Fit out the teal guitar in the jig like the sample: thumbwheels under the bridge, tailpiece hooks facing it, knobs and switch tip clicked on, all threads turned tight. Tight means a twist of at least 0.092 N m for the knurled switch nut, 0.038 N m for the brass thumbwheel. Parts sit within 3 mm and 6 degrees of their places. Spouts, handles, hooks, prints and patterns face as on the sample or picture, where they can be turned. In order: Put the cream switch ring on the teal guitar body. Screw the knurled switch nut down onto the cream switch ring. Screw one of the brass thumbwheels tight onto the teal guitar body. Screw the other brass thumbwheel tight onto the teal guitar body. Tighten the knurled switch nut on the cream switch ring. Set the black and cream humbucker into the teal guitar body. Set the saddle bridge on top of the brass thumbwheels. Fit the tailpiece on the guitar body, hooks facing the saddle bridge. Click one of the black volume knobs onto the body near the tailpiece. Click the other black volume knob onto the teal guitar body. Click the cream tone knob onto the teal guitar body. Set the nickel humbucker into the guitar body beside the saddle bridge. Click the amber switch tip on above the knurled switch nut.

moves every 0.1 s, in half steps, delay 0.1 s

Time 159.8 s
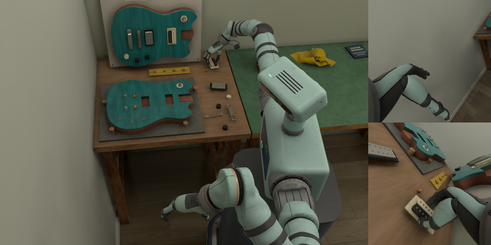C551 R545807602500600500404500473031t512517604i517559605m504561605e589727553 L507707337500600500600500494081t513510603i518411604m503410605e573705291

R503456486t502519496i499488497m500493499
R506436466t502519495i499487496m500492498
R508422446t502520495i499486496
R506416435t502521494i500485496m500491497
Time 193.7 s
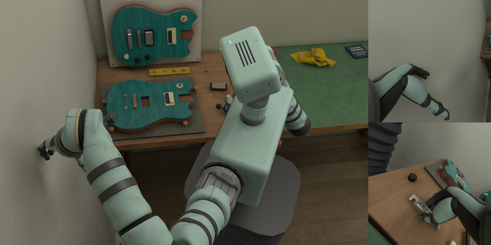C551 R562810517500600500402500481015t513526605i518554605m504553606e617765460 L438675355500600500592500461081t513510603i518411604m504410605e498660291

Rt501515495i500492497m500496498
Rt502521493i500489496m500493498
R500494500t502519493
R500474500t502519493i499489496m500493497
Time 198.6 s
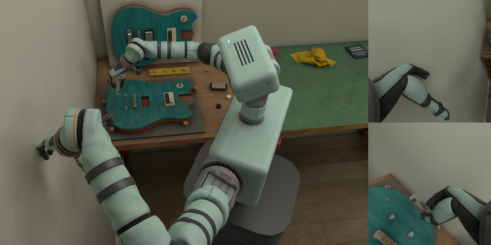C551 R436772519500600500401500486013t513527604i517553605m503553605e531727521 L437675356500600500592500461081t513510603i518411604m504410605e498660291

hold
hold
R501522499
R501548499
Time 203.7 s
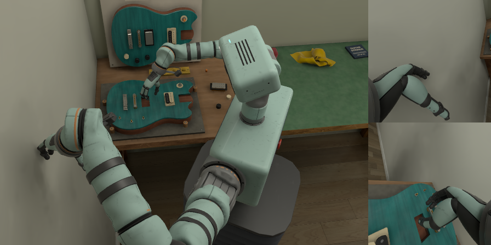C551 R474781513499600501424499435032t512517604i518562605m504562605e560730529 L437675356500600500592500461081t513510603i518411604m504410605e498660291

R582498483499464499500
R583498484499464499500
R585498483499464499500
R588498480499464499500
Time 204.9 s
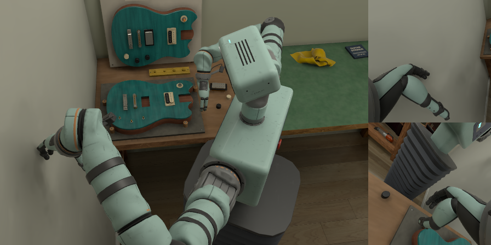C551 R531782500499600500495500400032t512517604i518562605m504562605e592706530 L437675356500600500592500461081t513510603i518411604m504410605e498660291

R599504472499468499500
R592518473499468499500
R564548482499472499500
R534576491499478499500
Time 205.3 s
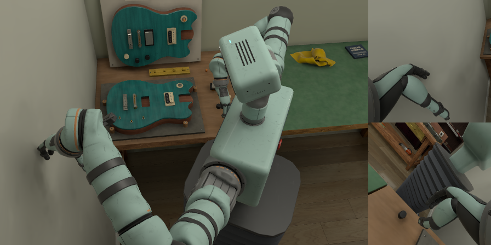C551 R551785494499600500518500402032t512517604i518562605m504562605e596692528 L437675355500600500592500461081t513510603i518411604m504410605e498660291

R514580497501484499500
R504564499501490499500
R500534500
R500508500500498500500
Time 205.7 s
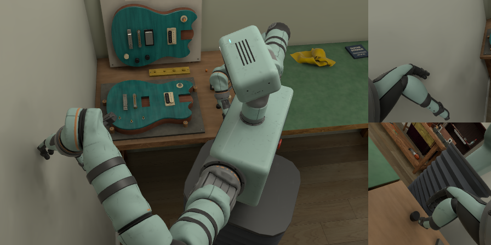C551 R554801493500600499529499404032t512517604i518562605m504562605e598710528 L437675356500600500592500461081t513510603i518411604m504410605e498660291

R500498497
hold
R500498500
R501510501
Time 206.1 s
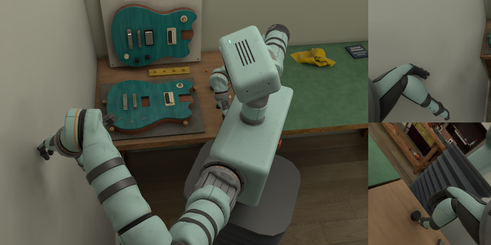C551 R554802493500600499529499404032t512517604i518562605m504562605e597712528 L437675356500600500592500461081t513510603i518411604m504410605e498660291

R503522503
R503524503
R501520501
R500518500
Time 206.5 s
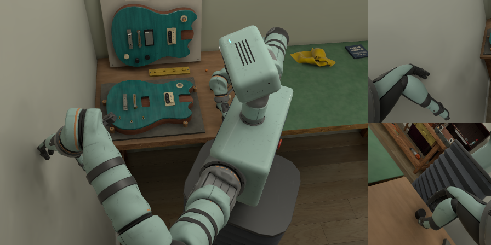C551 R554807494500600499529499404032t512517604i518562605m504562605e597715528 L437675356500600500592500461081t513510603i518411604m504410605e498660291

R500516497
R501510499
hold
hold
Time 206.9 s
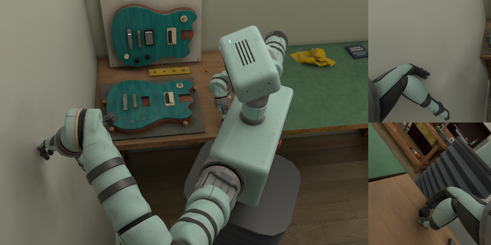C551 R554810494500600499529499404032t512517604i518562605m504562605e597719527 L437675356500600500592500461081t513510603i518411604m504410605e498660291

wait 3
R499496499
hold
hold
R500498500
hold
Rt500502500i500498500m500497500
Rt500504500i500496500m500495500
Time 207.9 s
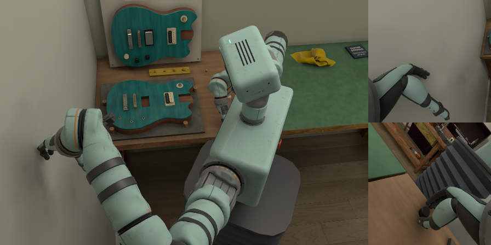C551 R554810494500600499529499404032t512517604i518562605m504562605e597719527 L437675356500600500592500461081t513510603i518411604m504410605e498660291

R501496501i500496500
Ri500496500m500495500
R501498501t500503500i500496500m500495500
Ri500496500m500495500
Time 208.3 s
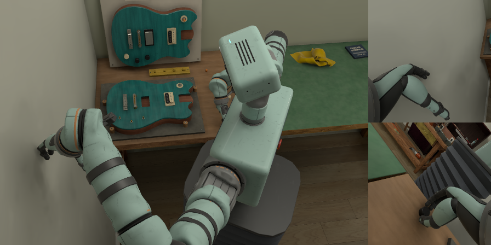C551 R554810494500600499529499404023t512521604i518558605m504556605e597718527 L437675356500600500592500461081t513510603i518411604m504410605e498660291

Rt500503500i500496500m500495500
Rt500498500i500496500m500497500
Rt500499500i500501500m500499500
Rt501508499i500496499m500498499
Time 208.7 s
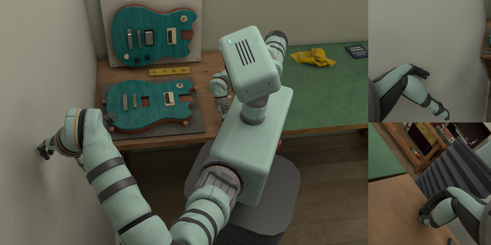C551 R554810494500600499529499404020t512521604i518554605m504552606e597718527 L437675356500600500592500461081t513510603i518411604m504410605e498660291

Rt502517496i500493498m500496498
R501494499t502521494i499488496m500494497
R501476499
R500454500t501519494i499487496m500492497
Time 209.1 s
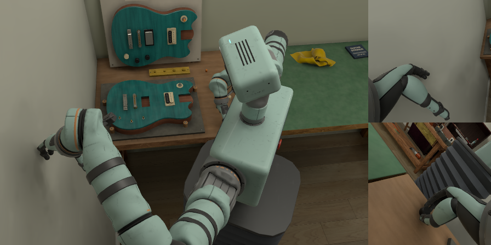C551 R554809494500600499529499404016t513524604i518554605m504552605e597718527 L437675356500600500592500461081t513510603i518411604m504410605e498660291

R499432499
R496416499
R486408500
R469410500
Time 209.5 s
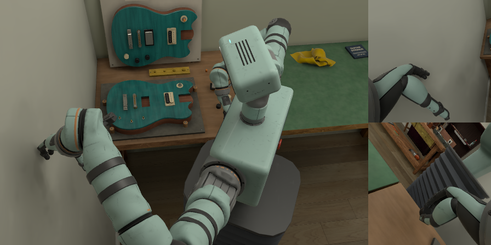C551 R553793494500600500529500404016t513524604i518552605m503552605e597705528 L437675356500600500592500461081t513510603i518411604m504410605e498660291

R441436500500502500500
R414466504500504500500
R401486506500506500500
R398496503
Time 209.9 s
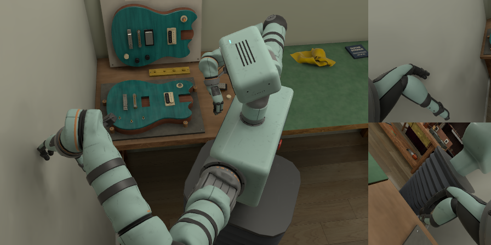C551 R539782495500600500527500404016t513524604i518552605m503552605e593703530 L437675355500600500592500461081t513510603i518411604m504410605e498660291

R398498503500504500500
R398498500501504501500
R400498499501504501500
R400496499501506501500
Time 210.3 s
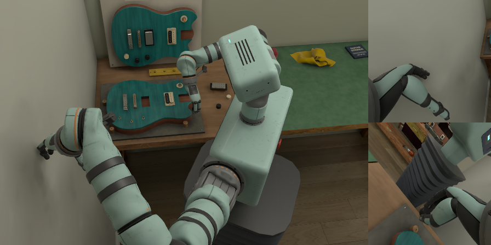C551 R516782495501600500525500403016t513524604i518552605m503552605e578719532 L437675356500600500592500461081t513510603i518411604m504410605e498660291

R400496496
R400498496500504503500
R401498497500506503500
R401498494501506501500
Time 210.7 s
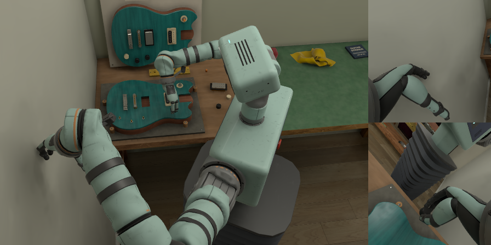C551 R493782495501600500521500402016t513524604i518552605m503552605e557727530 L437675356500600500592500461081t513510603i518411604m504410605e498660291

R402498493501506501500
R401498492
R401498489503504503500
R402498487503506503500
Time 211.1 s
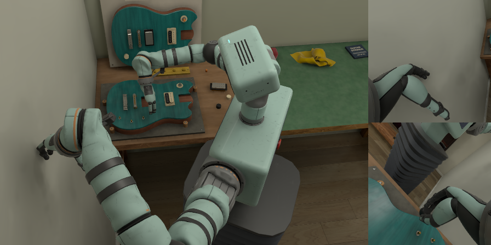C551 R470782493501600500518500402016t513524604i518552605m503552605e537729523 L437675356500600500592500461081t513510603i518411604m504410605e498660291

R405506487
R415518489500504503500
R449538494500504503500
R486552500503504503500
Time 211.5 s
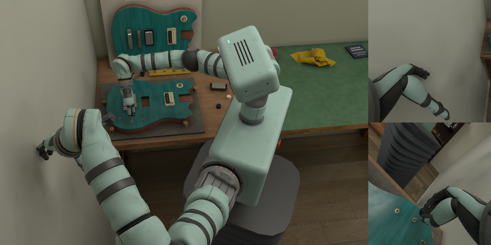C551 R450785490501600500515499401016t513524604i518552605m503552605e516727509 L437675356500600500592500461081t513510603i518411604m504410605e498660291

R503536503
Rt500516495i500491497m501493498
Rt499513496i500493497m501494498
hold
